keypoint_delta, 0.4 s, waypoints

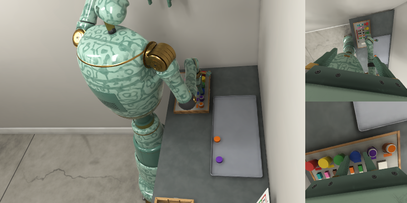R 4 1327 1290, 17 99 -2, -16 1 -99, 42. L -138 752 1385, 0 100 0, 84 0 -54, 110. Base. Camera 1390, -17 72 68, 97 23 0

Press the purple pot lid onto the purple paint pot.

R518484362512503482453503496 L500500500
